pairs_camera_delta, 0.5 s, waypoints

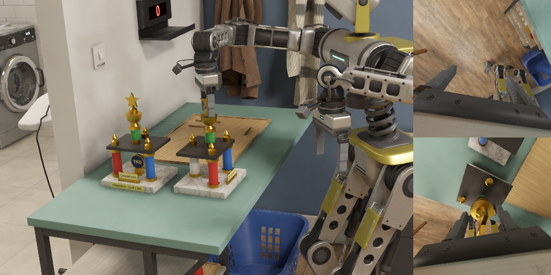R 5 -84 1853, 6 94 35, -24 -32 92, 62. L 302 49 1490, 5 94 34, -26 -31 91, 110. Base. Camera 793, -5 -94 -34

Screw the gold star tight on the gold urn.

R: position x=+0 y=-1 z=+0 rotation rx=-3.5 ry=-56.7 rz=-20.5 | L: position x=+0 y=+0 z=+0 | base forward=+0 left=+0 turn_left=+0.0
